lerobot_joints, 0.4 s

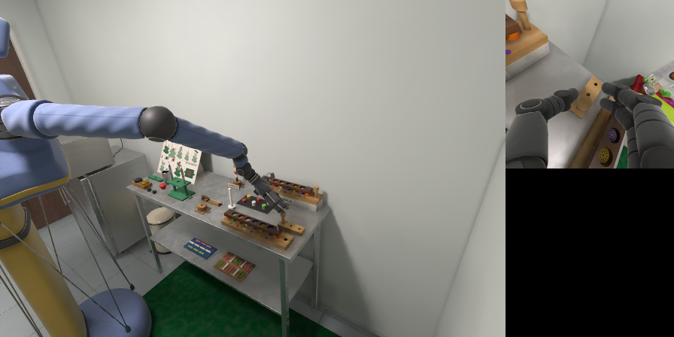R joints 87 49 -123 70 -49 -35 -120, 928 -722 976, 38 -60 -70, -65 -71 26, 37, tips 0 -30 177, 15 30 178, -15 29 178. Torso joints 909. Base. Camera 197 -1514 1702, 53 73 -43, 79 -61 -8
{"j1.pos": 87.2, "j2.pos": 48.5, "j3.pos": -123.2, "j4.pos": 69.7, "j5.pos": -49.4, "j6.pos": -34.9, "j7.pos": -120.3, "grip.pos": 25, "thumb_x.pos": 0.0, "thumb_y.pos": -30.4, "thumb_z.pos": 176.5, "index_x.pos": 15.2, "index_y.pos": 29.5, "index_z.pos": 178.3, "middle_x.pos": -15.2, "middle_y.pos": 29.3, "middle_z.pos": 178.1, "t1.pos": 908.9, "forward.pos": 0.0, "left.pos": 0.0, "turn_left.pos": 0.0}

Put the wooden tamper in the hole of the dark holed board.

{"j1.pos": 85.6, "j2.pos": 47.7, "j3.pos": -123.6, "j4.pos": 68.3, "j5.pos": -47.8, "j6.pos": -35.0, "j7.pos": -121.0, "grip.pos": 18, "thumb_x.pos": 0.0, "thumb_y.pos": -22.9, "thumb_z.pos": 176.6, "index_x.pos": 15.2, "index_y.pos": 21.5, "index_z.pos": 178.3, "middle_x.pos": -15.2, "middle_y.pos": 21.8, "middle_z.pos": 178.1, "t1.pos": 908.9, "forward.pos": -0.1, "left.pos": -0.1, "turn_left.pos": 0.0}
